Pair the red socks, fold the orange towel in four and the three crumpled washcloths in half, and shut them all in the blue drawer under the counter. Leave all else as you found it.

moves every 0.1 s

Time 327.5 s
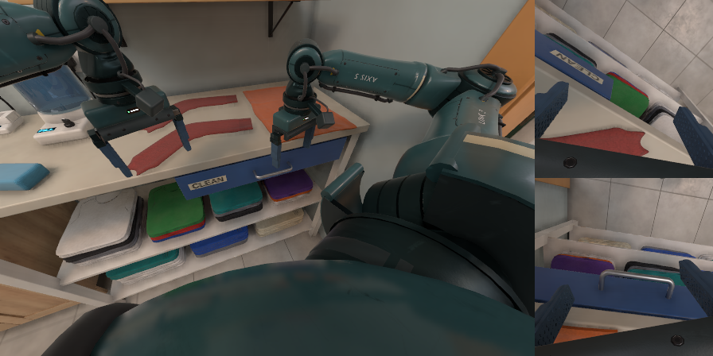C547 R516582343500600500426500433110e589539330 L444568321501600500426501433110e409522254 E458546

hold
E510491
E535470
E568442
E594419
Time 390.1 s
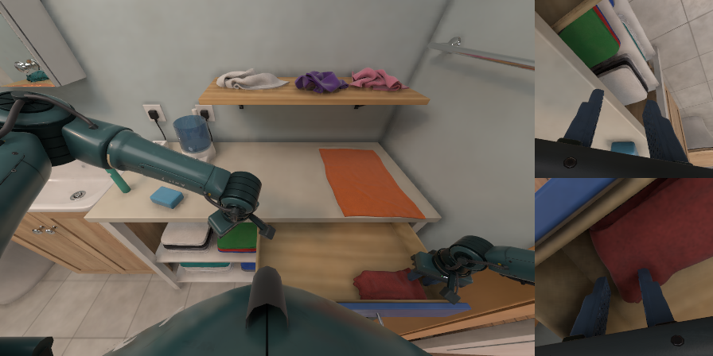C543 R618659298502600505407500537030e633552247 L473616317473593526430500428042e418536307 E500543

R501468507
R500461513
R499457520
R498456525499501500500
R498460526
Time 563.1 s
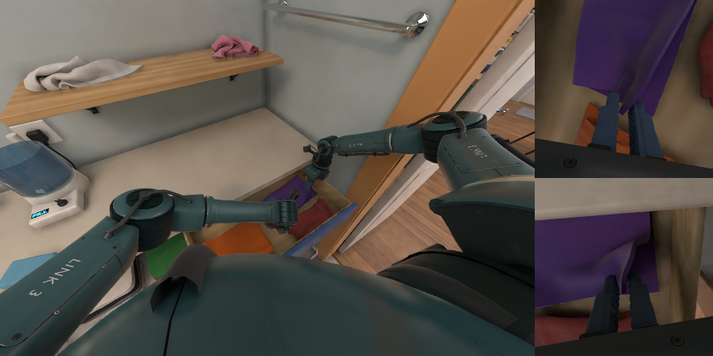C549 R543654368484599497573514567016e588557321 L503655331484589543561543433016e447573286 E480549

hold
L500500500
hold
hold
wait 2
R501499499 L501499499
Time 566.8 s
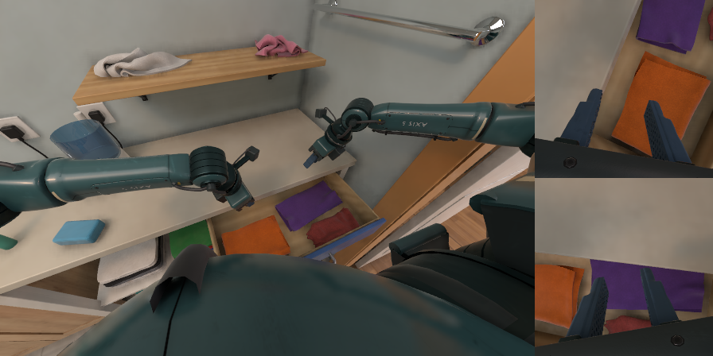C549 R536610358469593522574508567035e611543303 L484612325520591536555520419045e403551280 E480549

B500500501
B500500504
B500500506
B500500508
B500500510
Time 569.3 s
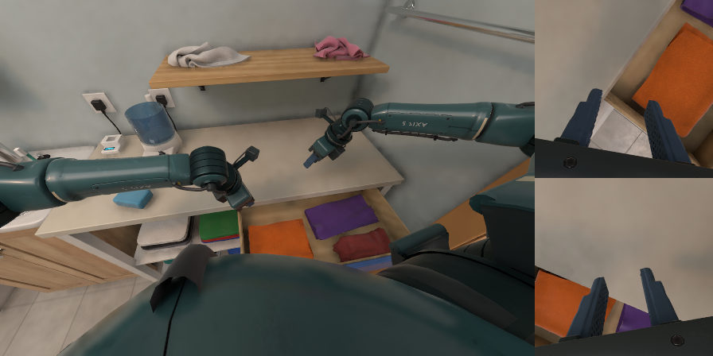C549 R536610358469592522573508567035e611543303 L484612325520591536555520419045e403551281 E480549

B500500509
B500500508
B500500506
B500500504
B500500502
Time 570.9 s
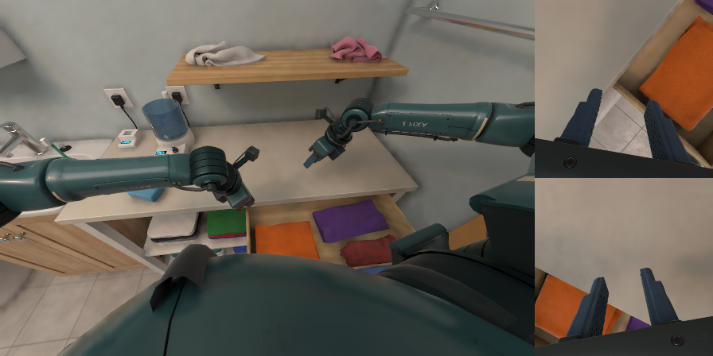C549 R536610358469592522573508567035e611543303 L484612325520591536555520419045e403551280 E480549

B500500507
B500500506
B500500505
B500500503
hold
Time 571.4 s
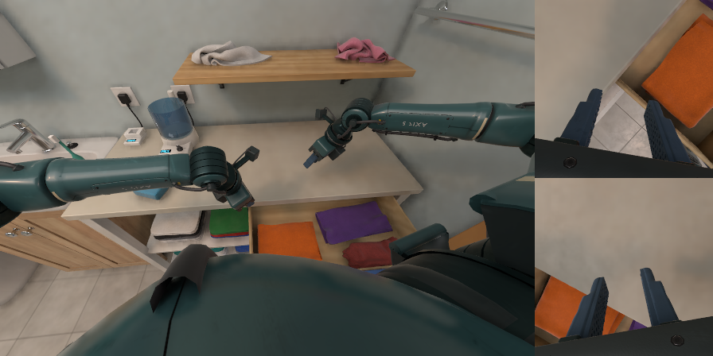C549 R536610358469592522573508567035e611543303 L484612325520591536555520419045e403551280 E480549

hold
hold
R500489501501502500491 L499499498501500499500
R499476503503504501500 L499498496502501498500
R498462505505506501500 L498496494502502496500
R497455508505508501497 L497495493503502495500
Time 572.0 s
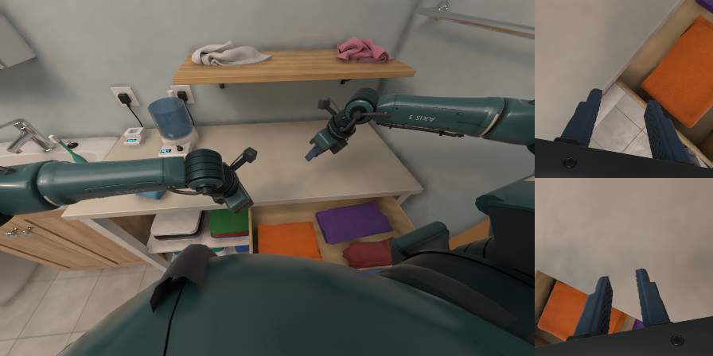C549 R535601359469591527577507564026e612541302 L484611323523590538555520419045e400552279 E480549

R495451511506509501500 L496494494504502495500
R493451513506509501500 L496495494504502495500
R491452515506509501500 L495494494503502494500
R490453517506509501500e489484511 L494494494503502494500
R489453519507509502500 L494494496504502494500
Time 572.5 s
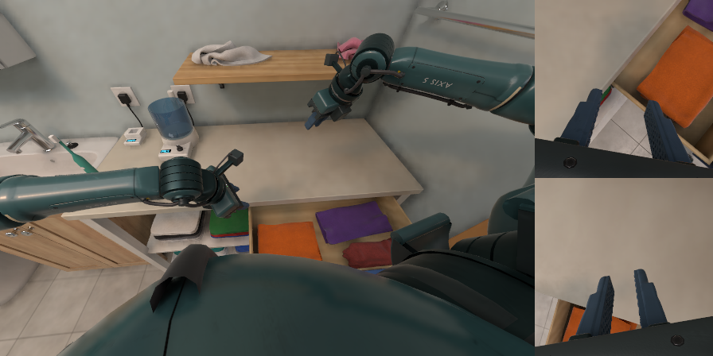C549 R532575366473587542586502551023e609536305 L481608320533584543554520418045e392553272 E480549

R488453520507509502500 L494494497504503494500
R487455521507508502500 L494493498502502492500
R485456522508507502500 L493492499500500490500
R482458524508506503500 L493493500499500489500
R480460525508504503500 L494494500499500488500
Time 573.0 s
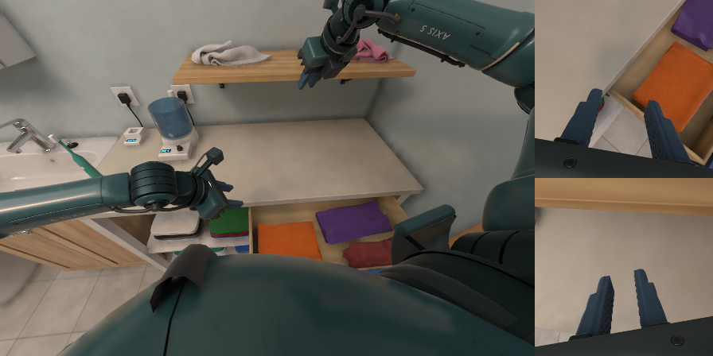C549 R524552377476579556592500538023e600527312 L478604319546577544555514418045e384555263 E480549

R479464529508504503500e475482514 L493493500498500487500
R477469533509504503500 L493493499498500487500
R476479538509504503500 L492492499499501489500
R477490542508504503500 L492492499500502490500
R479497546506504502500 L493492499501503492500e491496486
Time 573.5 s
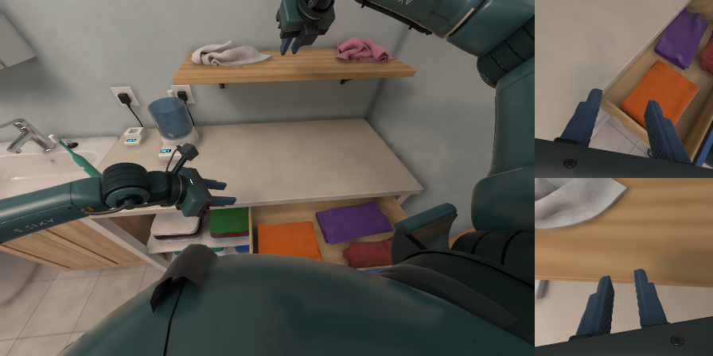C549 R513538395477569568595500532023e586521320 L474600319562566542556501417045e378556254 E480549

R480500547505503501500 L493493499503503493500e492495487
R482502547505503501500 L494493499503503494500e493498488
R484504547505503501500 L494494499503503495500e494499489
R486504542504502501500 L495494500503503496500e496501491
R489505536503501501500 L496496500502503497500e497502493
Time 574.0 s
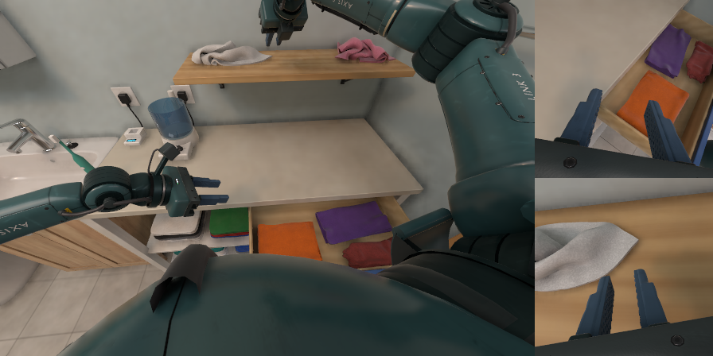C549 R504538419480564574596500526023e566522327 L471597319570557542552500414045e374555248 E480549

R493504527503501501500 L498497499501502497500e498502495
R495504520 L498498499501501498500
R498502511
hold
hold
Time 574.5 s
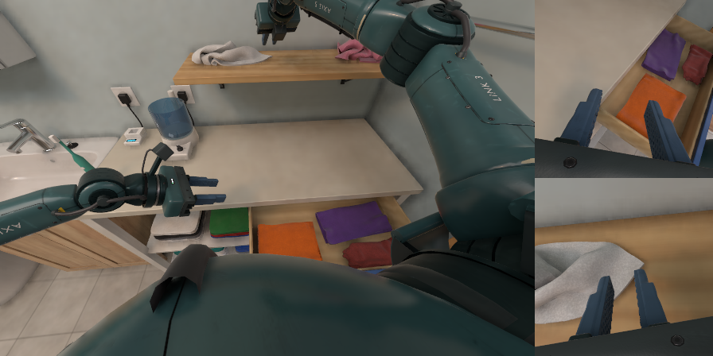C549 R501540428480562576597500526023e557524329 L470596318573554542550500413045e374555246 E480549

hold
R501500500
R504500500500501500500 B500500503
R508500500 B500500505
R511500500500502500500 B500500508
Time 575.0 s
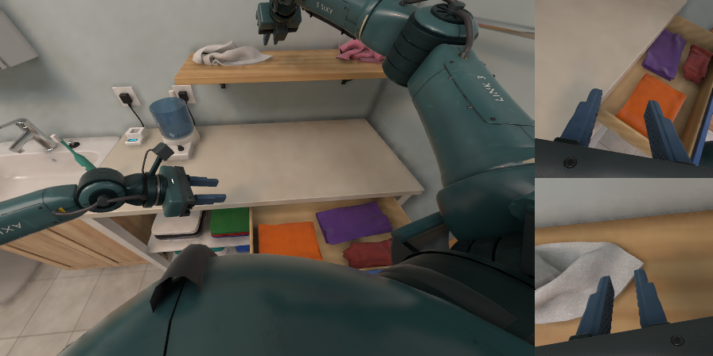C549 R503540428480562576597500525023e558524329 L470596318573555542550500413045e374556246 E480549

R515500500500502500500 B500500510
R517500500500502500500 B500500512
R520500500500503500500 B500500514
R522501499500503500500 B500500516
R524501499500504500500 B500500517
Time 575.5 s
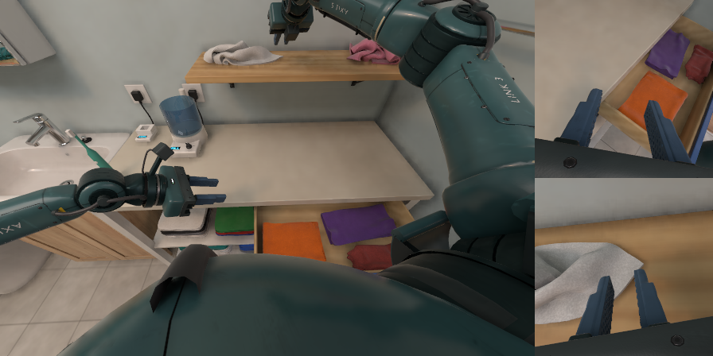C549 R512540428484561577598500520023e565524328 L470596318573554542550500413045e374556246 E480549

R525500499500504499500 B500500517
R525500499500503500500 B500500517
R524500498500503500500 B500500517
R523500498500503500500 B500500517
R522500498500503500500 B500500516
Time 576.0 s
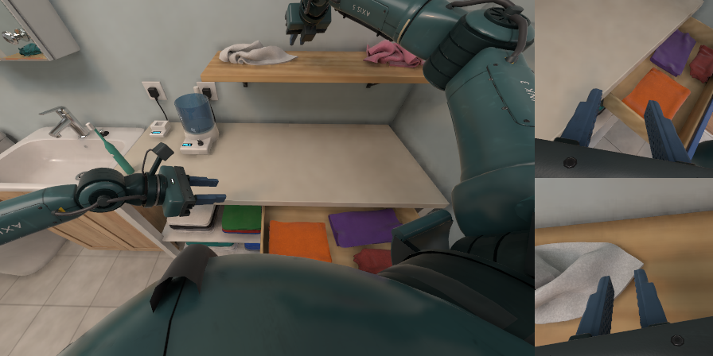C549 R525540427489561578599500514023e574524326 L470596318573554542550500413045e374556246 E480549

R520500498500503500500 B500500514
R517500498500503500500 B500500512
R514500498 B500500510
R510500499499501500500 B500500508
R506500499 B500500505
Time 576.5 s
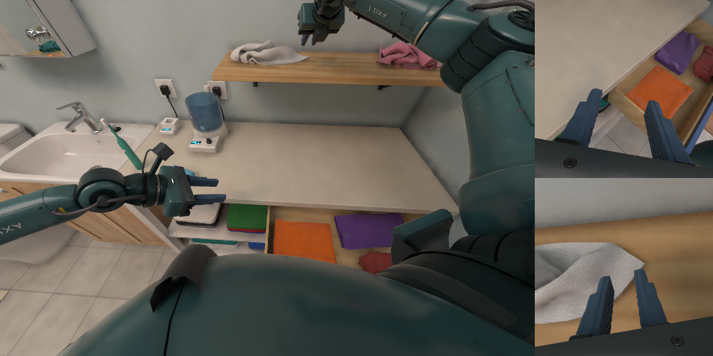C549 R533540426492562578599500510023e579525324 L470596318573554542550500413045e374556246 E480549

R503500500500501500500
hold
hold
hold
R500503504
